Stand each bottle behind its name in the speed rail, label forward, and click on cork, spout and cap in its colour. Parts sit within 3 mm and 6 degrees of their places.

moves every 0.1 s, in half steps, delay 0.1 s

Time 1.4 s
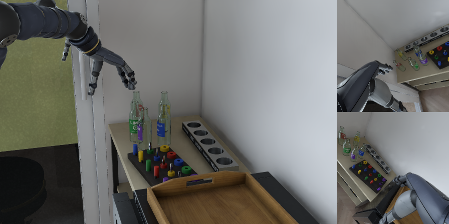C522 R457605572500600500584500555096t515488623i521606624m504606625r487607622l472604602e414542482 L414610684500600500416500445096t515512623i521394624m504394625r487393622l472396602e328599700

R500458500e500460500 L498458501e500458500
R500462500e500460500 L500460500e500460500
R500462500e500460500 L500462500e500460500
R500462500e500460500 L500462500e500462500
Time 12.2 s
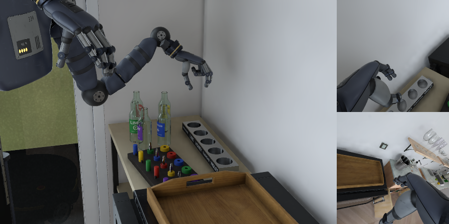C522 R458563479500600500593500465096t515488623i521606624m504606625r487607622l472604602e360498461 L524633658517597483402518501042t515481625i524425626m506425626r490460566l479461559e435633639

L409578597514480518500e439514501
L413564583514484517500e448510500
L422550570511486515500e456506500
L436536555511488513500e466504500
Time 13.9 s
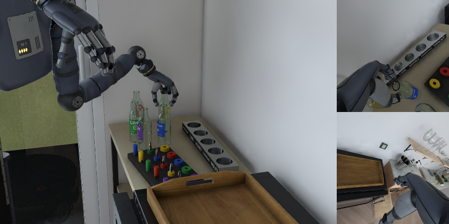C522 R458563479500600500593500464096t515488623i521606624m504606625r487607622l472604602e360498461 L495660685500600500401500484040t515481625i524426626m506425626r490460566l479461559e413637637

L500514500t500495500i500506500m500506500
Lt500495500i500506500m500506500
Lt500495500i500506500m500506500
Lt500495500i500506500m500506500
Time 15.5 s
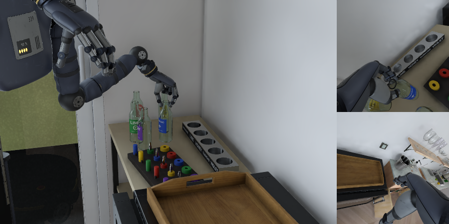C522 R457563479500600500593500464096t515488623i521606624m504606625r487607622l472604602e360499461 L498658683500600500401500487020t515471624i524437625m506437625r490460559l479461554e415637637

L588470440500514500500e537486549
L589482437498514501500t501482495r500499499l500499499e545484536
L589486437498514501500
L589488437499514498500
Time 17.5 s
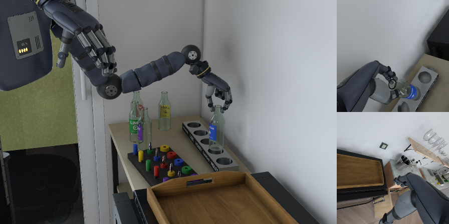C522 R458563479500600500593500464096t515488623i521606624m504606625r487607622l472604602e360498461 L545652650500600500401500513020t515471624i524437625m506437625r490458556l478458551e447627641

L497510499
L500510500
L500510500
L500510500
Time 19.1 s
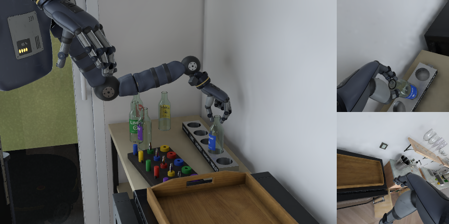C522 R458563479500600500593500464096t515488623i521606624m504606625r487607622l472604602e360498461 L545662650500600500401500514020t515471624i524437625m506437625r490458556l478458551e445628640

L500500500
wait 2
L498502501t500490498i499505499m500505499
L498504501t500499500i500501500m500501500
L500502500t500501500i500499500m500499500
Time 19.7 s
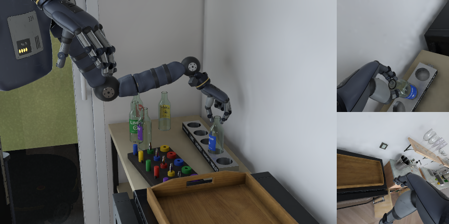C522 R457563479500600500593500464096t515488623i521606624m504606625r487607622l472604602e360498461 L545663650500600500401500514020t515472625i524437626m506437626r490458556l478458551e445628639

L500498500t500502500i500497500m500497500
L500484500t500503500i500496500m500496500
L498464501502502499500t500506500i500493500m500492500r500501502l500501501
L490448503t500508500i500491500m500490500r500501504l501502504
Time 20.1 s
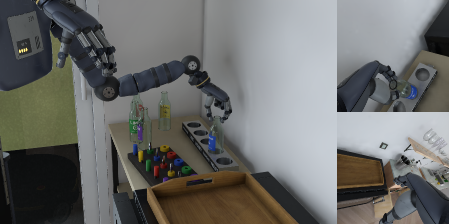C522 R458563479500600500593500464096t515488623i521606624m504606625r487607622l472604602e360498461 L545661650500600500401500514027t515475625i524433626m506433626r490458556l478458551e445628639

L475444508r500503505l501503504
L445452520t500503500r500501506l501501505
L419466530
L405480537499502503500r500499503l500500503
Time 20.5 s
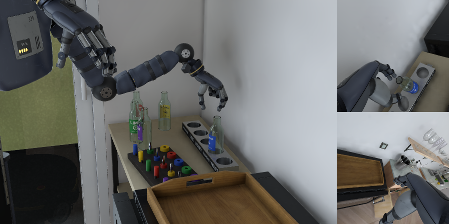C522 R458563479500600500593500464096t515488623i521606624m504606625r487607622l472604602e360498461 L537650653501600501401500515042t515482625i524425626m506424626r490460562l479461556e443629642

L399490539r500500502l500501502e427520515
L397496538498502501500r500500502l500500502
L398502535
L399504537501502502500
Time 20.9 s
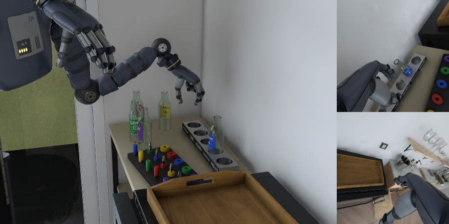C522 R458563479500600500593500464096t515488623i521606624m504606625r487607622l472604602e360498461 L516648661501600500401501516042t515482625i524425626m506424626r490460565l478461559e427634645

L397504540501502502500r500500501e407502524
L397506540e399492531
L399510539498502501500e390482536
L403514538500502500500e381466547
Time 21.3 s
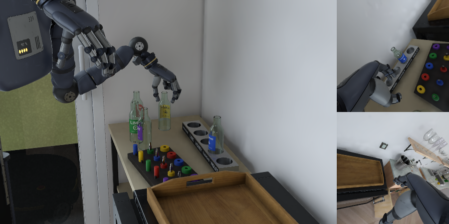C522 R458563479500600500593500464096t515488623i521606624m504606625r487607622l472604602e360499461 L494649669500600501401500517042t515482625i524425626m506424626r490460566l478461559e407634650

L410516533501502502500e380452552
L435520525e407452543
L461522515e440464528
L483516506e471482514
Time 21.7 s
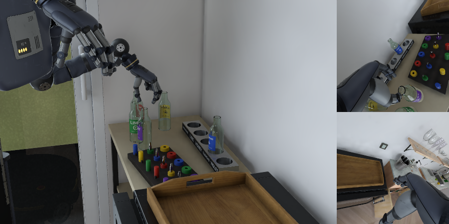C522 R457563479500600500593500465096t515488623i521606624m504606625r487607622l472604602e360498461 L477653676500600501402500518042t515482625i524425626m506424626r490460566l478461559e383625659

L496506501
hold
hold
L498510501
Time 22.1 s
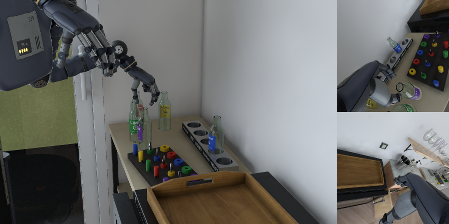C522 R458563479500600500593500464096t515488623i521606624m504606625r487607622l472604602e360498461 L476654676500600501402500518042t515482625i524425626m506424626r490460566l478461559e379623661

L497522499497500499500
L499534498e490494501
L502540499t500495500i500505500m500505500e487488513
L500536500t500494500i500506500m500506500e490490509
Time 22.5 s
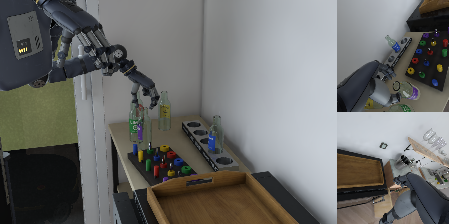C522 R457563479500600500593500464096t515488623i521606624m504606625r487607622l472604602e360498461 L476659676500600500402500518042t515482625i524425626m506424626r490460566l478461559e378623660

L500528500t500494500i500506500m500506500
L500514500t500495500i500506500m500506500
L500504500t500495500i500506500m500506500
Lt500495500i500506500m500506500
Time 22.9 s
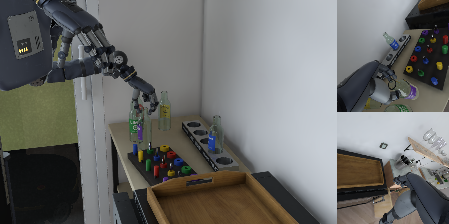C522 R457563479500600500593500464096t515488623i521606624m504606625r487607622l472604602e360498461 L476664676500600500402500518027t515475625i524433626m506432626r490460566l478461559e377622661

L500500500t500494499i500506499m500506499
Lt500499499i500502499m500504499
Lt500492498i499504499m500503498r500500499
Lt501485496i499506498m500505497r500500497l501500498
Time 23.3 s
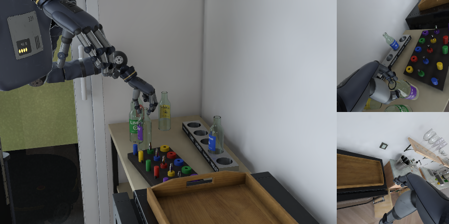C522 R457563479500600500593500464096t515488623i521606624m504606625r487607622l472604602e360498461 L476664676500600500402500518022t515474625i524437625m506437626r490460566l478461559e377622661

Lt502479494i498508498m500507497
Lt502481495m500508497r500500497l501500497
Lr500500497
L500498500t501483495i499509497l500500498
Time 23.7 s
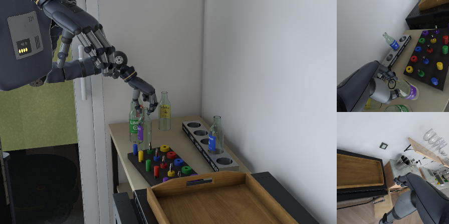C522 R457563479500600500593500464096t515488623i521606624m504606625r487607622l472604602e360498461 L476664676500600500402500518020t516471624i524437626m506436625r490460563l479460557e377622661

L500484500r500500497l500500498
L501466497
L508440491r500500497l500499498
L517424482500498500500
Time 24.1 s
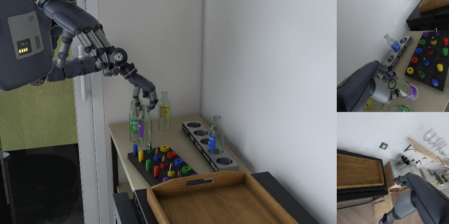C522 R458563479500600500593500464096t515488623i521606624m504606625r487607622l472604602e360498461 L476660676500600500402500518020t515471624i524437625m506436625r491460560l479460554e377621662

L534424462r499499498l500499498
L549438444500496500500
L562460432
L567480428500496500500r500499499l500499499e578528494
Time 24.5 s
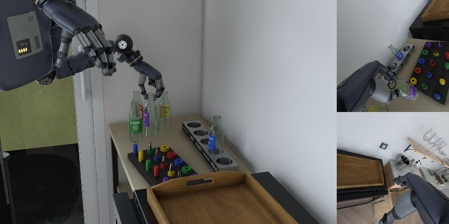C522 R457563479500600500593500464096t515488623i521606624m504606625r487607622l472604602e360498461 L484645667500600500401500516020t515471624i524437625m506436625r490459558l478459552e384622666

L571494427e583530484
L573500428500498500500
L576502431500498500500r500499499l500500499
L580502436500496500500
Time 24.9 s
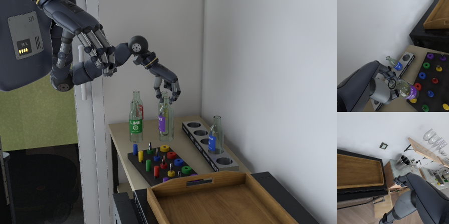C522 R458563479500600500593500464096t515488623i521606624m504606625r487607622l472604602e360499461 L500644651500600500401500514020t515471624i524437625m506436625r490459557l478458551e402628664

L586502442
L591502449499498498500
L593502457499496498500
L595502463
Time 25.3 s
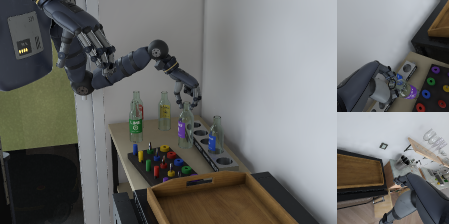C522 R458563479500600500593500464096t515488623i521606624m504606625r487607622l472604602e360498461 L518645639500600500401500512020t515471624i524437625m506436625r490458556l478458551e421630659

L596502467499498498500
L597504468499498498500
L592510472499496498500
L584516475
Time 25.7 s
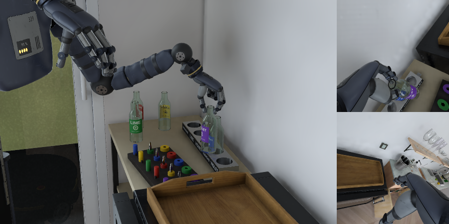C522 R458563479500600500593500464096t515488623i521606624m504606625r487607622l472604602e360498461 L539646632500600500401500510020t515471624i524437625m506436625r490458556l478458551e440627652

L560522483
L535524491
L513516496
hold
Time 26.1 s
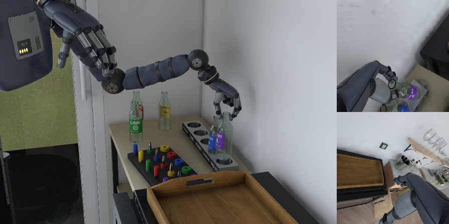C522 R458563479500600500593500464096t515488623i521606624m504606625r487607622l472604602e360499461 L551651629500600500400500509020t515471624i524437625m506436625r490458556l478458551e451624647

L497500499500498500500
hold
hold
hold
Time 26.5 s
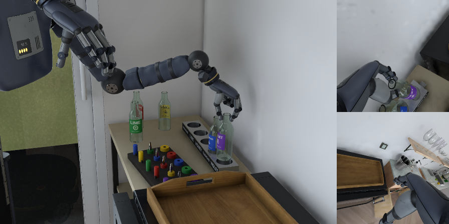C522 R458563479500600500593500464096t515488623i521606624m504606625r487607622l472604602e360499461 L550652629500600500400500508020t515471624i524437625m506436625r490458556l478458551e451624646

L499504503500502500500
L499508503500506500500
L499510503500506500500
L501510502500504500500
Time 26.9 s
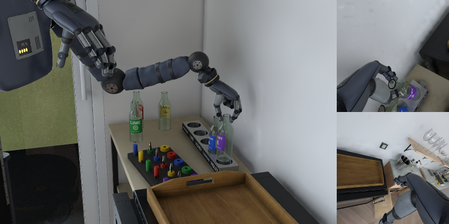C522 R458563479500600500593500464096t515488623i521606624m504606625r487607622l472604602e360499461 L550653629500600500401500511020t515471624i524437625m506436625r490458556l478458551e451624646

L500510500500502500500
L500510500
L499510498
L500510500
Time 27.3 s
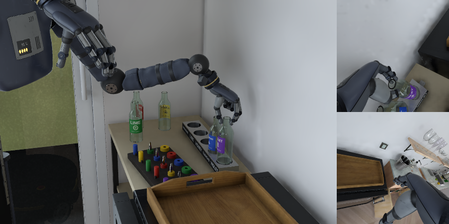C522 R458563479500600500593500464096t515488623i521606624m504606625r487607622l472604602e360499461 L551656629500600500401500512020t515471624i524437625m506436625r490458556l478458551e450624647

L498508501
L498510501
L499510498
L499510498
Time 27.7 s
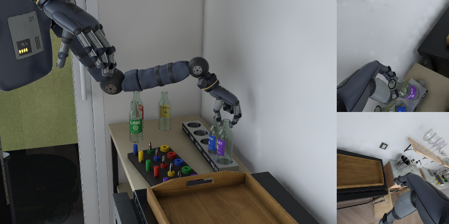C522 R458563479500600500593500464096t515488623i521606624m504606625r487607622l472604602e360499461 L550658629500600500401500512020t515471624i524437625m506436625r490458556l478458551e450625646

L499508498
L500510500
L500510500
L498510501
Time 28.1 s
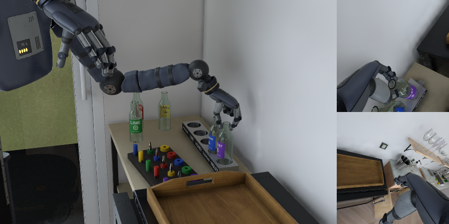C522 R458563479500600500593500464096t515488623i521606624m504606625r487607622l472604602e360499461 L551660629500600500401500512020t515471624i524437625m506436625r490458556l478458551e449625646

L498510501
L498510501
L499508498
hold
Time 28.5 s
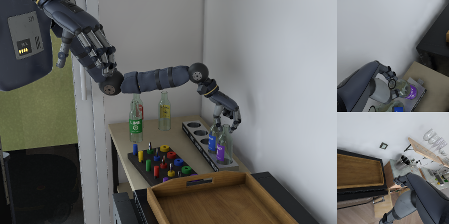C522 R458563479500600500593500464096t515488623i521606624m504606625r487607622l472604602e360499461 L550663629500600500401500512020t515471624i524437625m506436625r490458556l478458551e449625646

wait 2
L501502502t502485496i498508498m500507498r500499500
L501504502t501494499i499503499m500503499
Lt500501500i500499500m500499500r500501500
L498498501t500502500i500498500m500498500r500501500
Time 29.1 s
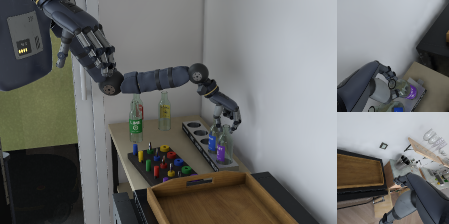C522 R457563479500600500593500464096t515488623i521606624m504606625r487607622l472604602e360499461 L551663629500600500401500512021t516472625i524436625m506436626r490457556l478458551e449625646

L498484501t500503500i500497500m500497500
L499464503t500503500i500496500m500496500
L494442506500496500500t500509500i500490500m500490500r500500503l500501503e504498501
L483434512500490500500t500507500r500501503
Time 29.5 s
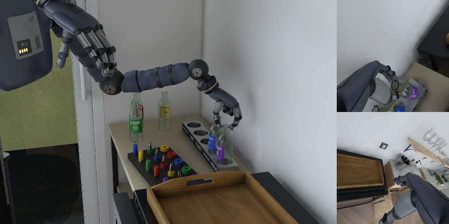C522 R458563479500600500593500464096t515488623i521606624m504606625r487607622l472604602e360499461 L550658629500600500401500512028t515475625i524432625m506432626r490458556l478458551e449625646

L459446530500484500500r500501507l501502506
L436466548500482500500l501501503
L421486561500480500500
L417498567501478502500r500500502l500500502
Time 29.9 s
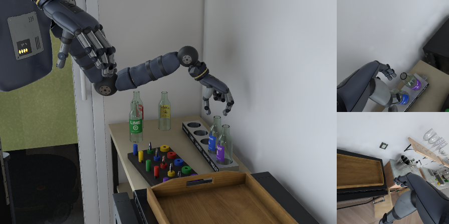C522 R458563479500600500593500464096t515488623i521606624m504606625r487607622l472604602e360499461 L540648637501600500400501500042t515482625i524425626m506424626r490459563l479460556e444627649

L415504568501476502500r500500502
L414506566501476502500
L413506564500478500500r500500502l500500502
L414504566500478500500
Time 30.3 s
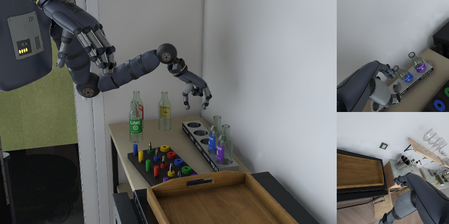C522 R458563479500600500593500464096t515488623i521606624m504606625r487607622l472604602e360499461 L522649651500600500401500483043t515482625i524424626m506424626r490459565l478461558e427631655

L414504566501478502500
L414504566501478502500l501500501
L414506566501476502500
L416504565501476502500
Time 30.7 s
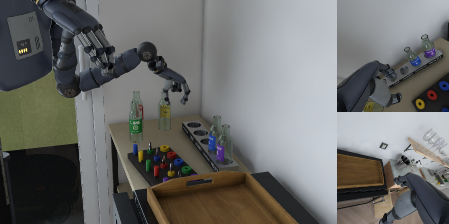C522 R457563479500600500593500464096t515488623i521606624m504606625r487607622l472604602e360499461 L504649665500600500406500467043t515482625i524424626m506424626r490459566l479461560e409632657

L416504565500478500500
L414504566500478500500
L414506566501478502500e417472510
L416506565501478502500e411456531
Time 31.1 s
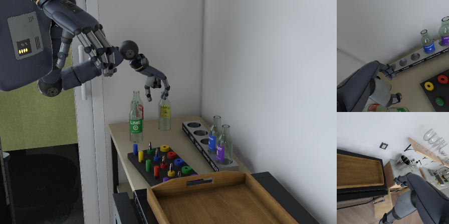C522 R458563479500600500593500464096t515488623i521606624m504606625r487607622l472604602e360499461 L486650679501600500413500452043t515482625i524424626m506424626r490459566l479461560e392630656

L418508565500478500500e412448533
L424510558500480500500e419444530
L445514543500486500500e438448529
L467518528500490500500e459460524
